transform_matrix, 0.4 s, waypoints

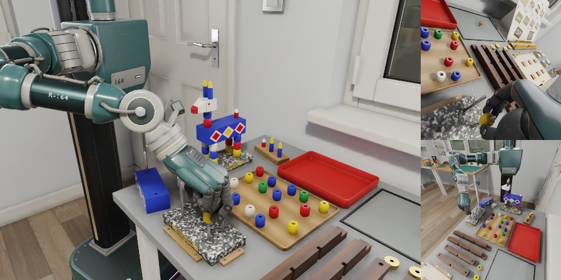R 587 -237 90, 1 0 -100, 95 31 1, 13, tips 16 33 124, 24 62 125, 6 61 125, -10 43 56, -22 42 51. Camera 876 -627 457, -53 74 -41, 82 58 -1
matrix: -0.308 0.951 0.005 0.587 0.951 0.308 0.002 -0.237 0.001 0.006 -1.000 0.090; gripper: 0.013; thumb: 0.016 0.033 0.124; index: 0.024 0.062 0.125; middle: 0.006 0.061 0.125; ring: -0.010 0.043 0.056; little: -0.022 0.042 0.051

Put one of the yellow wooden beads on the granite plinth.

matrix: -0.304 0.953 0.004 0.587 0.953 0.304 0.010 -0.237 0.008 0.007 -1.000 0.042; gripper: 0.016; thumb: 0.015 0.032 0.124; index: 0.024 0.064 0.125; middle: 0.007 0.063 0.125; ring: -0.010 0.043 0.055; little: -0.021 0.041 0.052
